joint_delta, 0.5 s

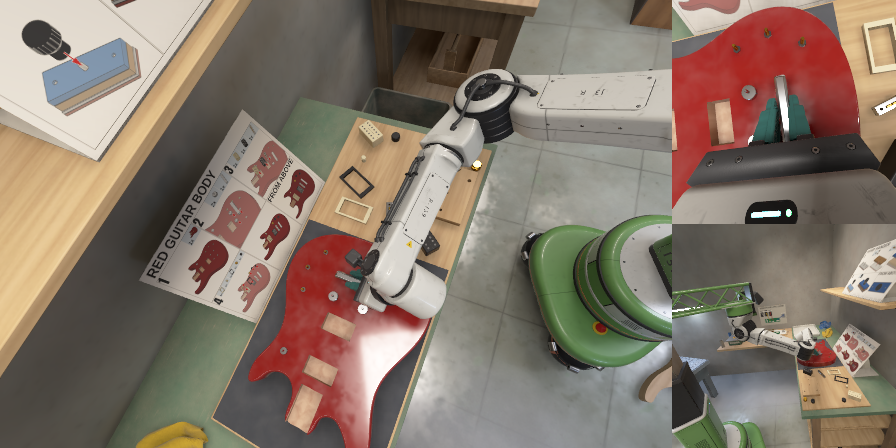R joints 45 67 -97 99 -151 85 88, 882 2 933, 53 -30 -80, -49 -87 0, 17. Torso joints 527. Base. Camera 804 160 1678, 13 -37 -92, -98 8 -18

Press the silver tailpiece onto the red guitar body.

R499491492489490488501483 B500500500
